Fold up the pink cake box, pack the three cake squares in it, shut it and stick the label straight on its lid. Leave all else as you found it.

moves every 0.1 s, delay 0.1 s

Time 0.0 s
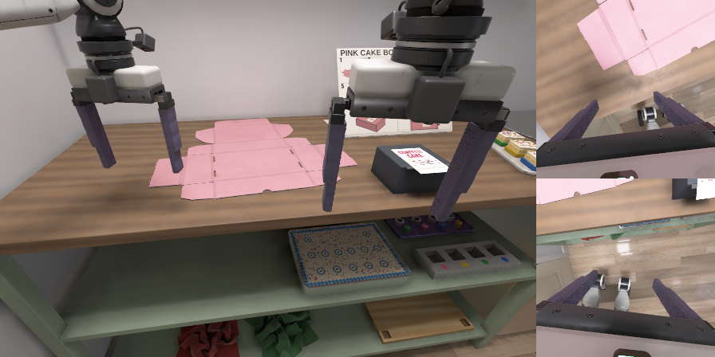C532 R534554311500600500599500486128e592498264 L438560352500600500599500486128e402505287 E508532

hold
R500498500 L500498500
R500494500e500494500 L500494500e500494500
R500488500e500487500 L500488500e500487500
R500482500e500482500 L500482500e500482500
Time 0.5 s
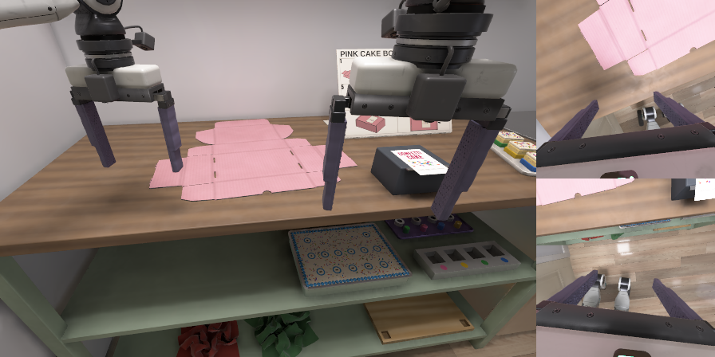C532 R535553311500600500599500486128e592499264 L438560352500600500599500486128e402506287 E508532

R500477500e499480500 L500477500e501480500
R500476500e499479500 L500475500e501479500
R500477500e499479500 L500477500e501479500
R500479500e500479500 L500479500e500479500
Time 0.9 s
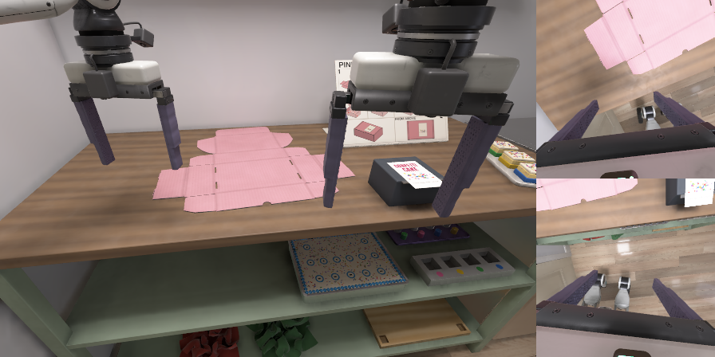C532 R535552311500600500599500486128e592499264 L438558352500600500599500486128e402506287 E508532

R500480500e500479500 L500480500e500479500
R500480500e500479500 L500480500e500479500
R500479500e500480500 L500480500e500479500
R500479500e500480500 L500479500e500480500
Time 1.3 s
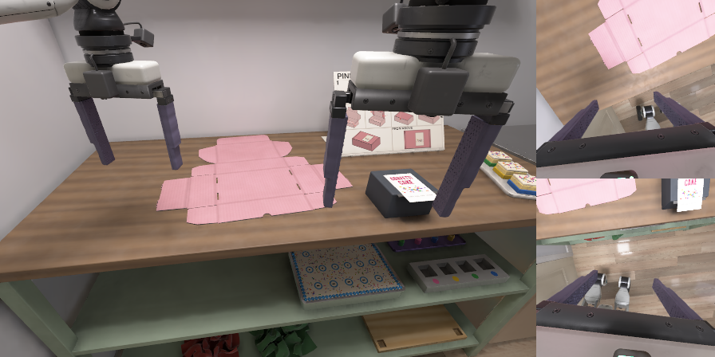C532 R535552311500600500599500486128e592499264 L438558352500600500599500486128e402506287 E508532

R500481500e500480500 L500481500e500481500
R500482500e500480500 L500482500e500481500
R500482500e500481500 L500482500e500481500
R500481500e500481500 L500480500e500481500
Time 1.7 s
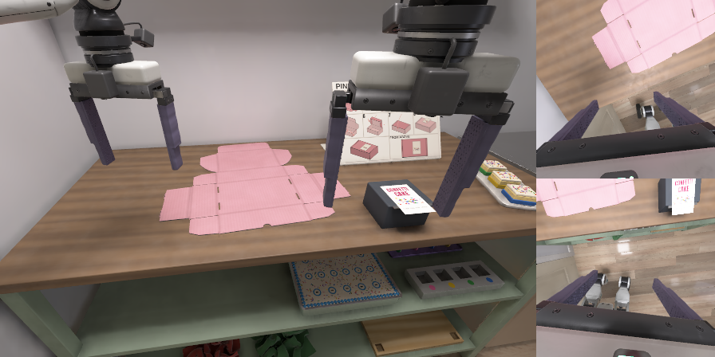C532 R535552311500600500599500486128e592499264 L438559352500600500599500486128e402506287 E508532

R500481500e500481500 L500480500e500481500
R500481500e500481500 L500482500e500481500
R500482500e500481501 L500483500e500481500
R500485500e501482501 L500485500e498482500
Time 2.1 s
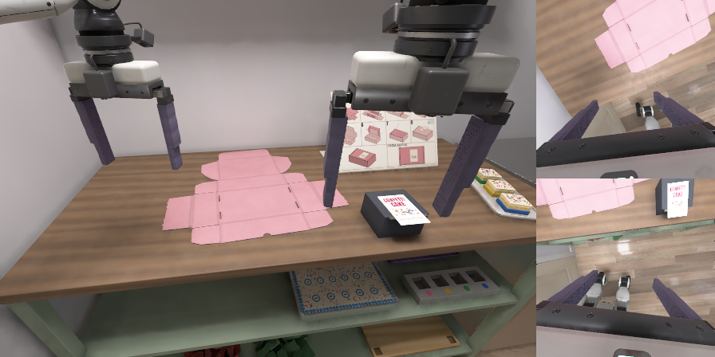C532 R535552311500600500599500486128e592499264 L438559352500600500599500486128e402506287 E508532

R500490500e502486501 L500490500e498486500
hold
hold
hold
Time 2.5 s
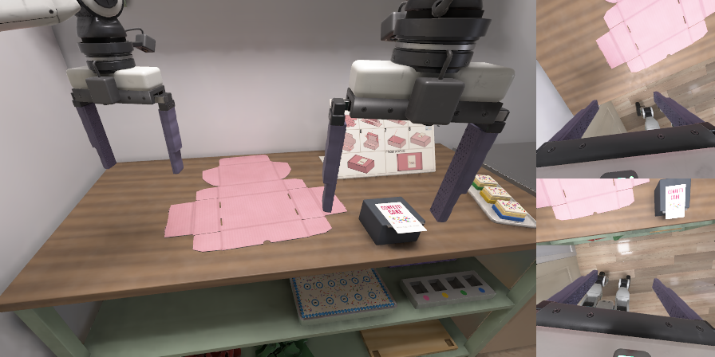C532 R535554311500600500599500486128e592498264 L438561352500600500599500486128e402505288 E508532

hold
hold
B501500499
B506500491
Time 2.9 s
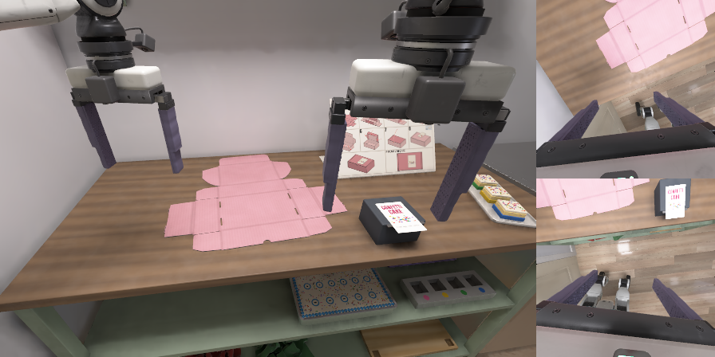C532 R535554311500600500599500486128e592498264 L438560352500600500599500486128e402505287 E508532

B514500478
L502500502 B524499463
B532498450
R502501501 B539498439
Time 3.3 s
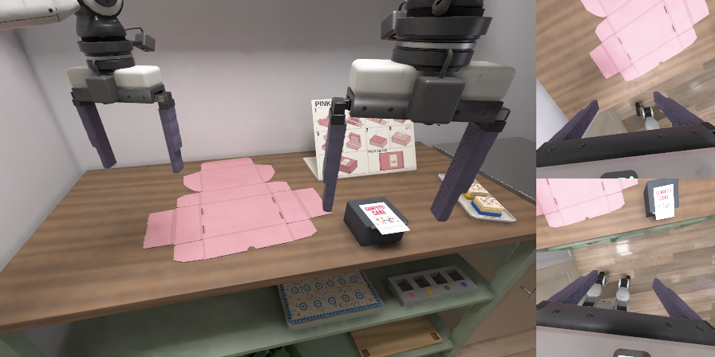C532 R535554311500600500599500486128e592498265 L439560352500600500599500486128e402505288 E508532

B543498432
L501500500 B545497429
B545497430
B543497433
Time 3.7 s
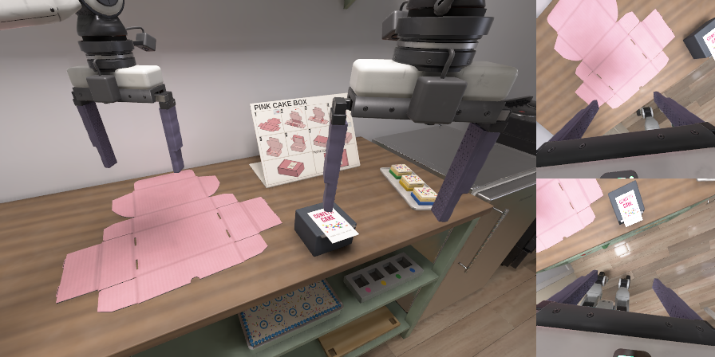C532 R535554311500600500599500486128e591498264 L439560352500600500599500486128e400505282 E508532

B539498439
B533498448
B525499460
B516499474
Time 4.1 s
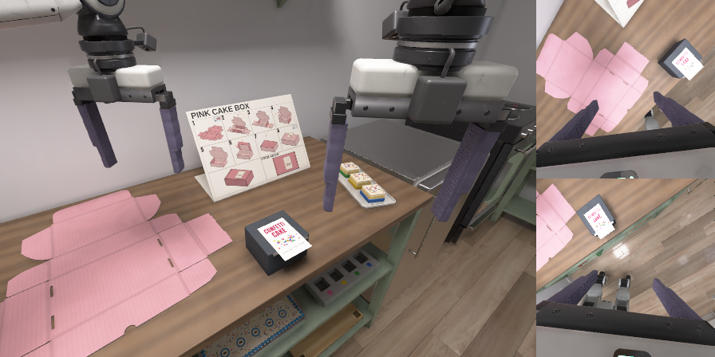C532 R535554311500600500599500486128e592498264 L439560352500600500599500486128e402505287 E508532

L498499498 B507500489
R498499499
hold
L499500500
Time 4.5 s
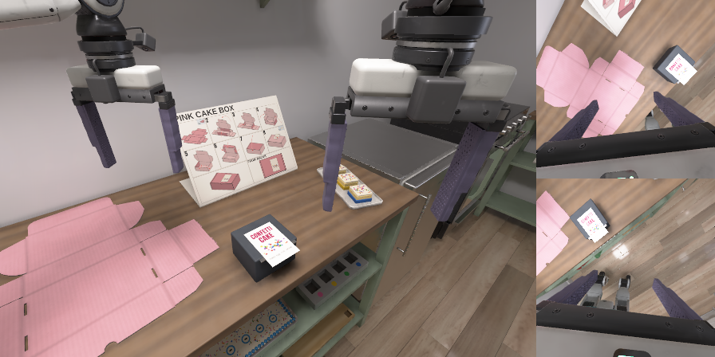C532 R534554311500600500599500486128e592498264 L439560352500600500599500486128e402505288 E508532

hold
hold
hold
hold
B500500505
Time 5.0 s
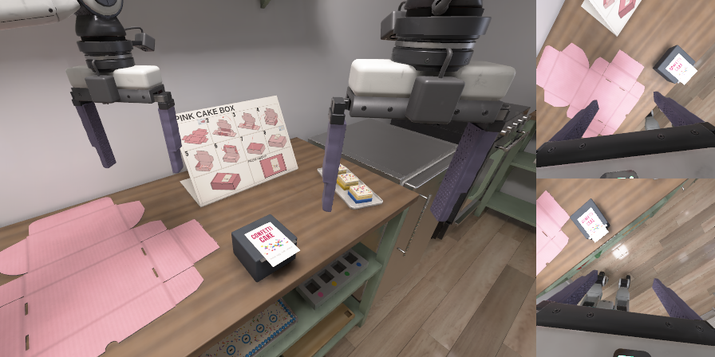C532 R534554311500600500599500486128e592498264 L438560352500600500599500486128e402505287 E508532

B501500515
B502500528
L498500500 B503500539
R499500501 B503500549
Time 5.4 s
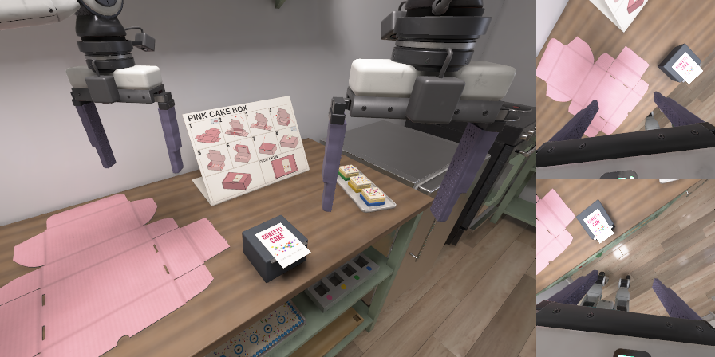C532 R534554311500600500599500486128e593498263 L438560352500600500599500486128e403505289 E508532

R499500500 B504500557
R499500500 L499500499 B504500564
R499500500 B504501570
R499500500 B505501574
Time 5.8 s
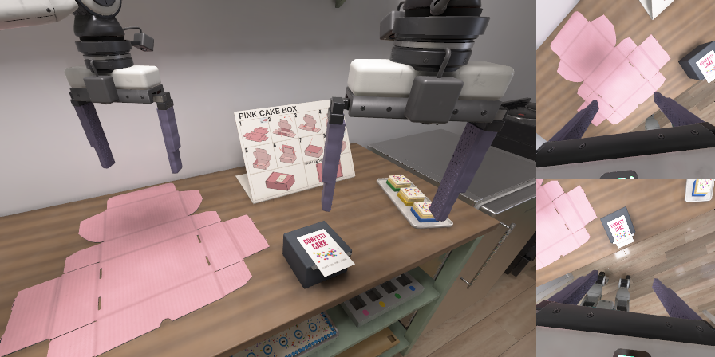C532 R534554311500600500599500486128e593498261 L438560352500600500599500486128e403505289 E508532

B505500577
B505500577
B505500575
B505500571
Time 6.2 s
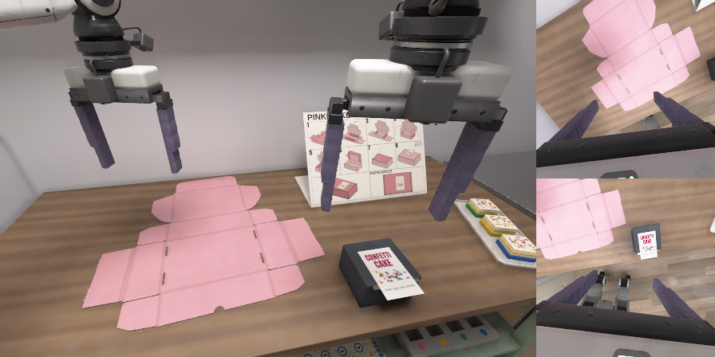C532 R534554311500600500599500486128e593498261 L438560352500600500599500486128e403505289 E508532

B504500566
B504501559
B503501551
B503500541
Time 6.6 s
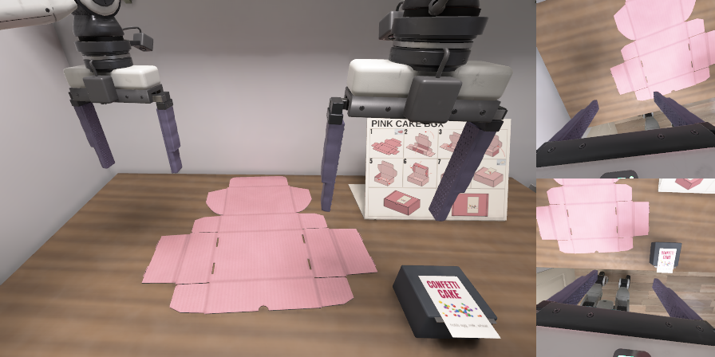C532 R534554311500600500599500486128e593498262 L438560352500600500599500486128e403505289 E508532

R501500500 L501500500 B502500530
B501500519
hold
R501500499 L501500501
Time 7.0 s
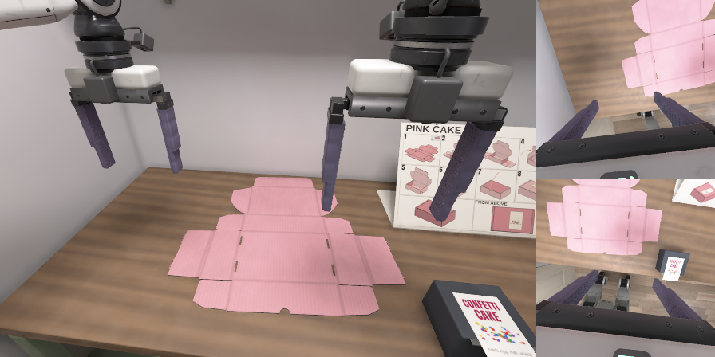C532 R534554311500600500599500486128e592498264 L438560352500600500599500486128e401505287 E508532

hold
L501500500
hold
hold
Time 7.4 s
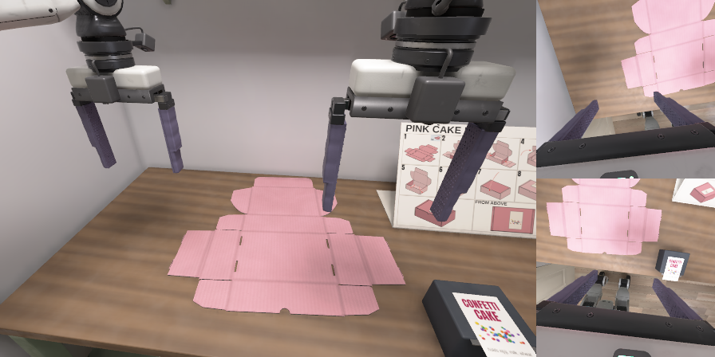C532 R534554311500600500599500486128e592498264 L438560352500600500599500486128e402505288 E508532

hold
hold
E496508
E485527
E473548
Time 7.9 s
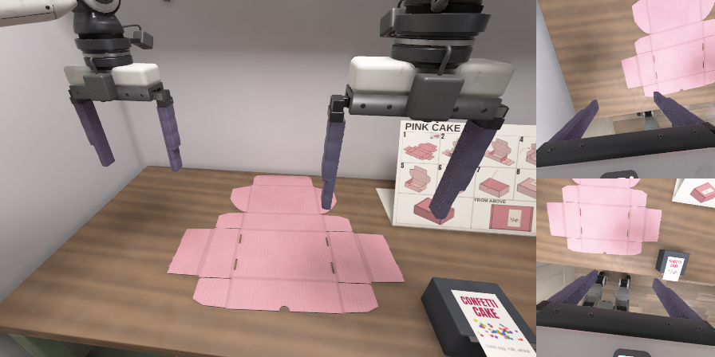C533 R534553312500600500599500487128e592498265 L437560351500600500599500487128e401505287 E507533

E468556
E476543
hold
hold
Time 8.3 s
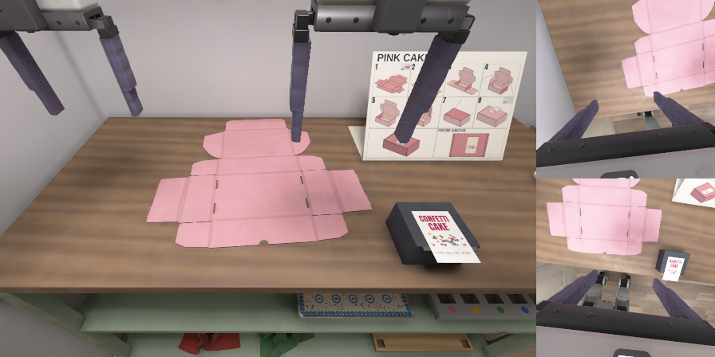C545 R524549317500600500600500498128e587493277 L423555345500600500600500498128e395500277 E501545

hold
hold
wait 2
R505514518502499500460 L503518512503499500460
R510528536504499500460 L506535525506498500460
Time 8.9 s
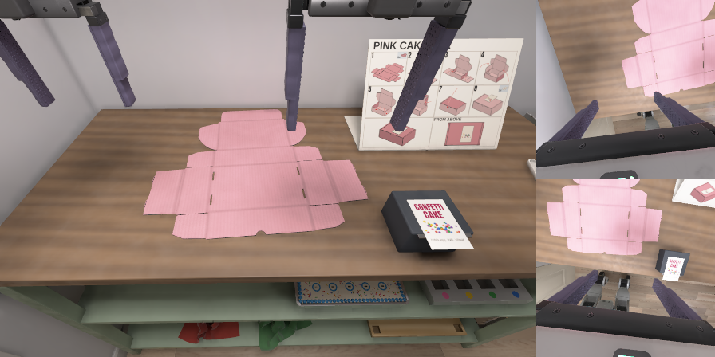C546 R523548317500600500600500499128e586493278 L422555345500600500600500499128e394500276 E500546

R512535544505499500460 L507543531507498500460
R512534544505499500500 L508542530507498500500e505514512
R512532542506498501500 L507540528508498501460e507513513
R512533542506498501500 L507540529508498501460e507516513
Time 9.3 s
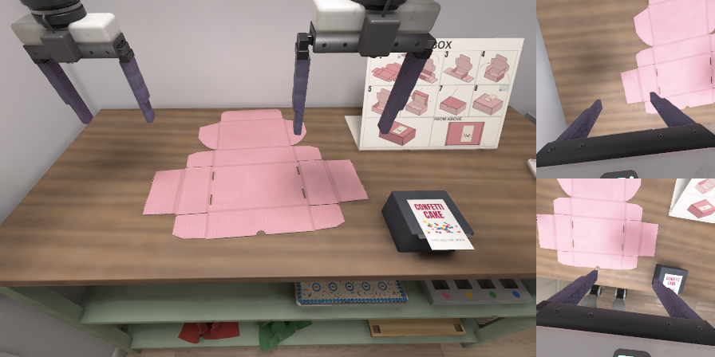C546 R528562334500600506600500501128e586501284 L425572356500600509600500502101e396506281 E500546

R512533543506499500460 L507541530508498500460e507518513
R511533543506499500460 L507541530508498500460e509518513
R511533543506498500460 L507540528508498500460
R512533543506498500460 L507540527507498500478
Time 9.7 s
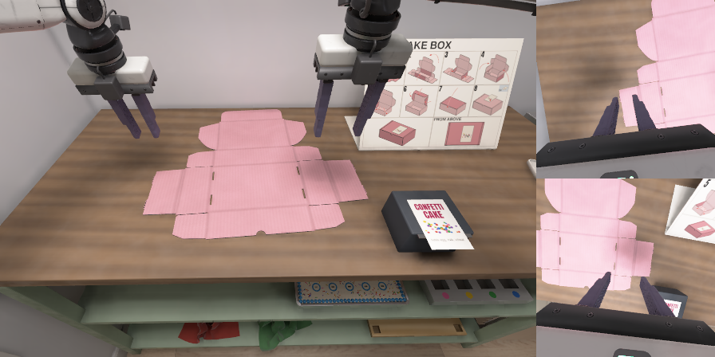C546 R533576353499599513600500503057e585509289 L429590369499598519600500505022e400514288 E500546

R512533543506499500462 L505541522506499500500
R512532543507499500500e488520510 L503542516504499500500
R511532543507498501500 L502542509503499500500
R511533542506498501500 L500539504e505519506
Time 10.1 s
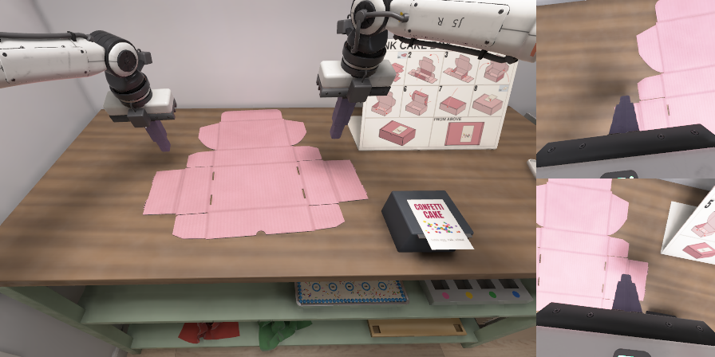C546 R539591371499598521600500506000e580519294 L431608378498596527600500507000e405524293 E500546

R509537536505499500500 L500532501e505512504
R506540527504500500500 L500523500e503509502
R503542516503500500500 L500512499e500508501
R501542509 Le500505501
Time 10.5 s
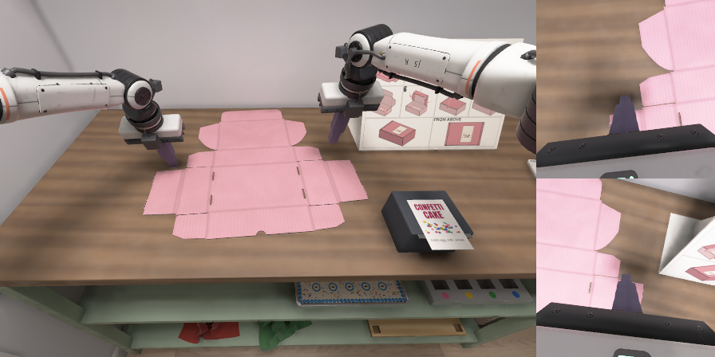C546 R543607386498596526600500507000e571533299 L431621380498596528600500508000e407530295 E500546

R499535505
R499524502501500500500
R499513501
hold
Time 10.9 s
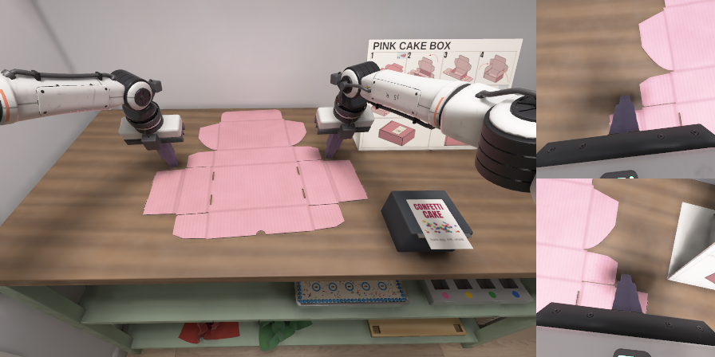C546 R543621388498596528600500508000e567542300 L431621380498596529600500508000e406531295 E500546

hold
R499505494 L499505492498500500500
R497502485499500500500 L498502483e483498492
R494502469498501500500 L495502472498501500500e474498487
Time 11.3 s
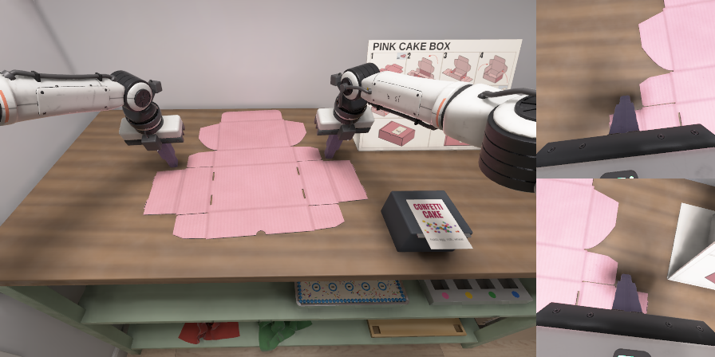C546 R543621388498596529600500508000e569541300 L431621380498596529600500508000e406530295 E500546

R491502456498502500500 L492502466498502500500e473493484
R490503451498503500500 L490503463498503500500e470496481
R491504450498503501500 L490504462497504500500e469500478
R491505448498503500500 L489505462498503500500
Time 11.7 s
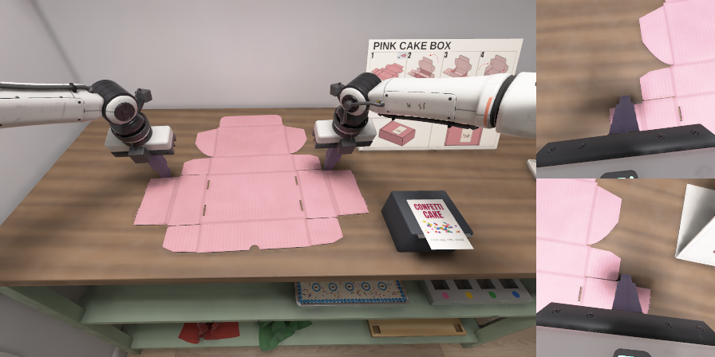C546 R540621373499596529600499505000e582532296 L428621367499596529600500505000e393528288 E500546

R490505447497503500500 L489505460497503501500
R493506461 L491505469
R496505480498501500500 L495505483
R495494489 L508495494495500498500
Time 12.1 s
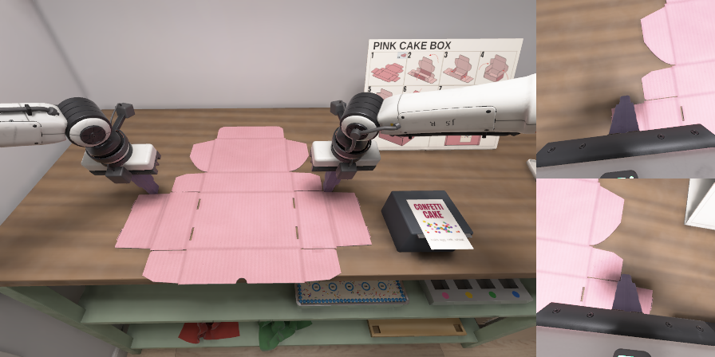C546 R536621354500596529600500501000e590526292 L425621353501595530600499500000e382527278 E500546

R490478487 L524480496494501494500
R482473479e497480497 L542476495495502489500
R476487466498500500500e494484499 L554487489494502486500
R473499460e490490502 L560497486493502484500e511504511
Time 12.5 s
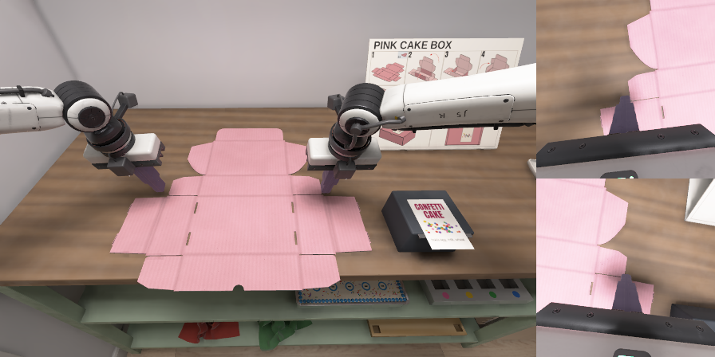C546 R532614347500596528600500501000e590521291 L435615351510597524600490499000e383526279 E500546

R472502458498500500500 L561498486493502484500e511507511
R473501457 L562497485493503484500e512511512
R473502457 L561497484493503483500e512514512
R472502458498500500500 L561497485493502483500e512515511
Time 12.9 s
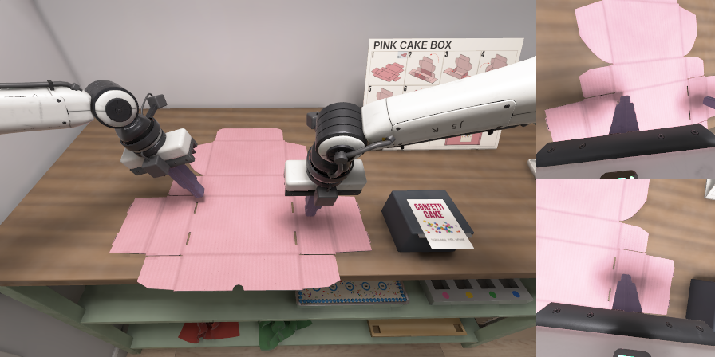C546 R521614331500597526600500500000e585517292 L458613345529595514596470499000e389529284 E500546

R472502458 L560497485493502483500e515516512
R473502457498500500500 L550507488495502486500
R473501457498500501500 L534520492496501490500
R472501458498500501500 L518525495
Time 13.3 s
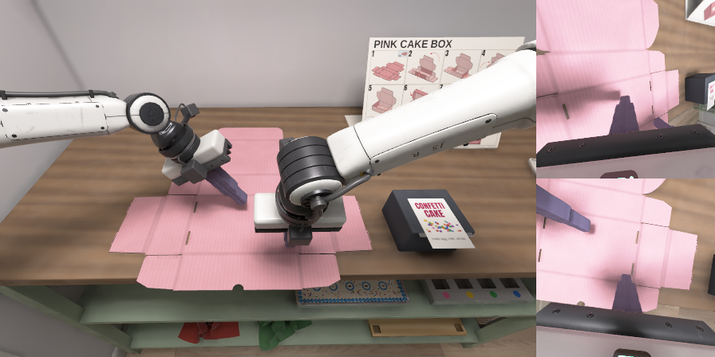C546 R507614310500597524600499500000e574515294 L486613337553585502585447500000e395535289 E500546

R472502457498500500500e463498505 L506523498500500498500
R474507460 L501514500
R476515466498500500500 L499513499
R484527482
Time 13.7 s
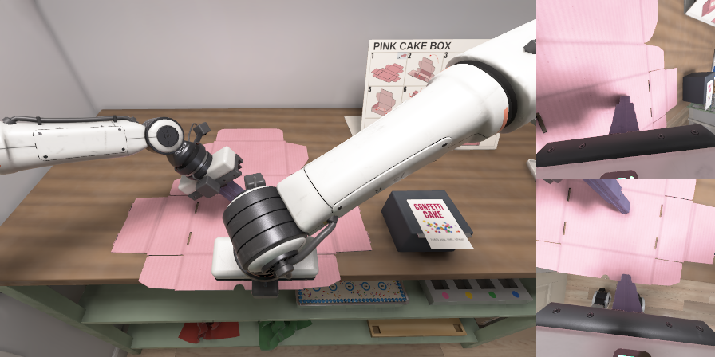C546 R495616292500597523600500500000e559516297 L491620337558581501581442500000e397542291 E500546

R493535499 L499512499
R498527505
R500511504
hold
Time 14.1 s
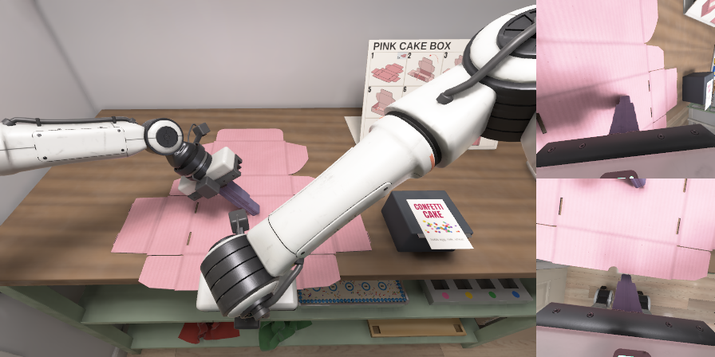C546 R491628288501598521600499500000e551524299 L491620337559581501581441500000e397542291 E500546

hold
hold
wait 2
R500501502
hold
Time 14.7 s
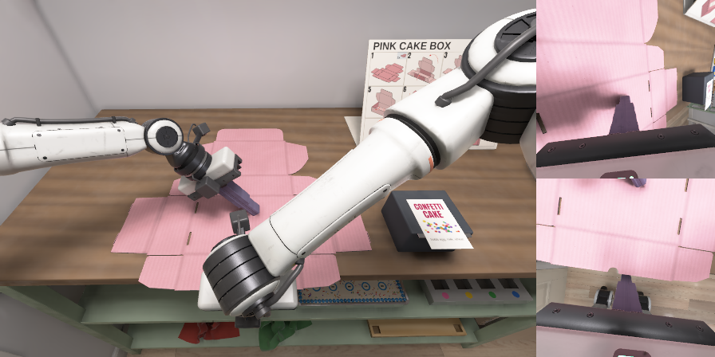C546 R491628288500598521600500500000e551524299 L491620337559581501581441500000e397542291 E500546

R500500502
hold
hold
R502498503 L499510499
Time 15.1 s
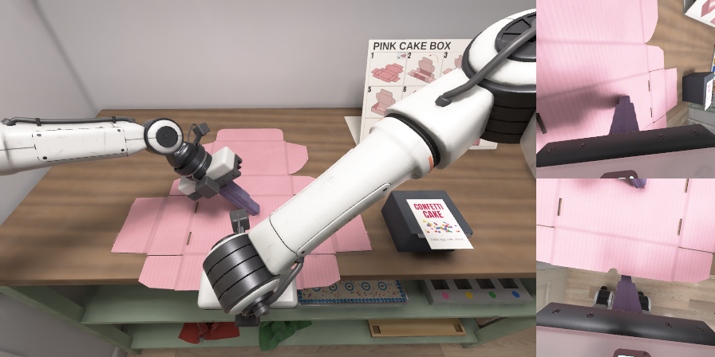C546 R491628289500598521600500500000e551524299 L491620337559581501581441500000e397542291 E500546

R504494505 L499508499
R503492505502500500500
R501490504504500500500
R500487506506500500500
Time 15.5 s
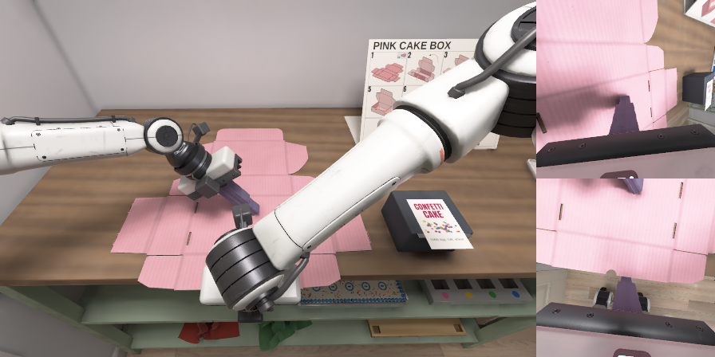C546 R492626290500598522600500500000e552523299 L491620337558581501581442500000e397542291 E500546

R500483509509500500500
R500480512511500500500
R499478516512500500500 L499509498
R499478520511501500500
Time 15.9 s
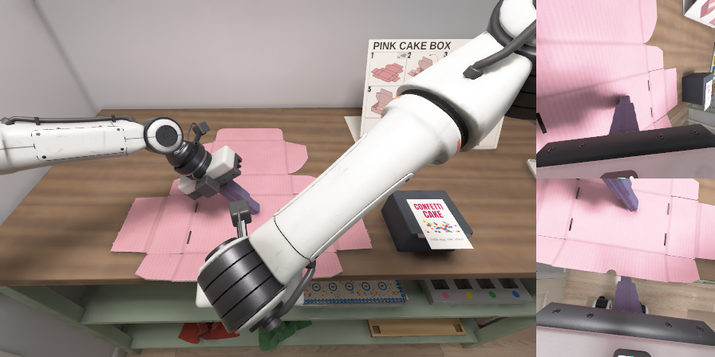C546 R492618292500594535600500500000e550517297 L491620337559581502581441500000e397542291 E500546

R499480523510500501500
R499485525509500501500
R499491526508500500500
R499495527506500500500
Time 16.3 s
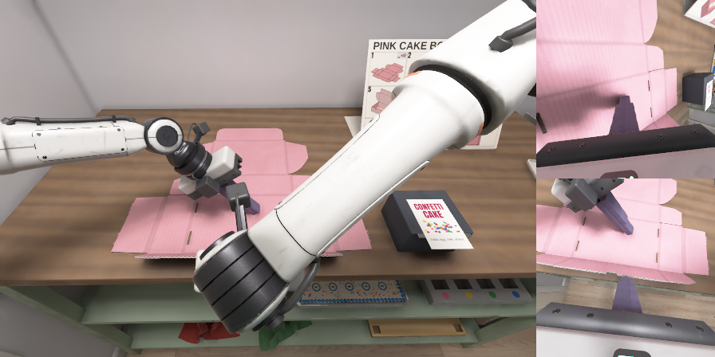C546 R492611301500588547600500500000e550512295 L491620337558581502581442500000e397542291 E500546

R500497527504500500500e503496499
R501501528502501500500
R500504527499501500500
R500508525497500500500
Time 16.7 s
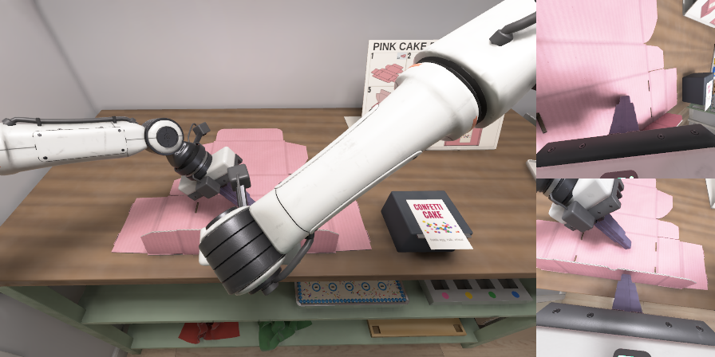C546 R492611311500586550600500500000e551511295 L491620337558581502581442500000e397542291 E500546

R500511523496500500500
R501513520496500500500
R501513516497500500500
R501510513
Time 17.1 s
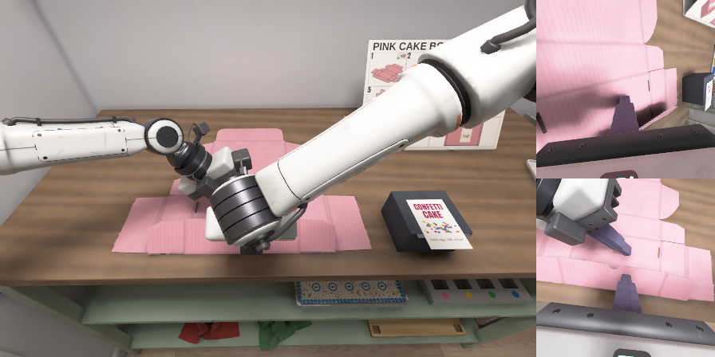C546 R492614319500589545600500500000e555514297 L491620337558581502581442500000e397542291 E500546

R501508506
R501500490
R502493471
R508497459494500500500
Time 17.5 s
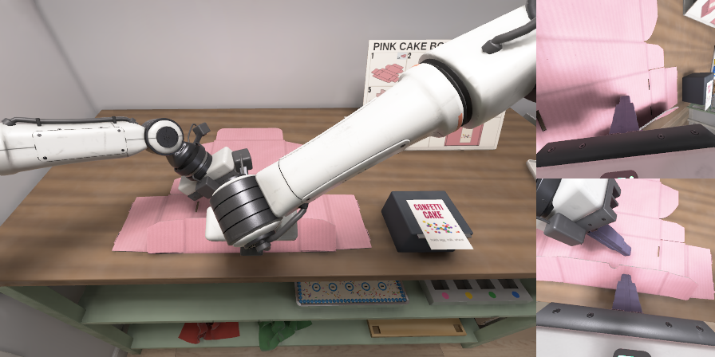C546 R492613316500589545600500500000e555514296 L491620337558581501581442500000e397542290 E500546

R516504461489500500500
R530508475488500500500
R542509489490500500500e544499496
R548508496491500500500
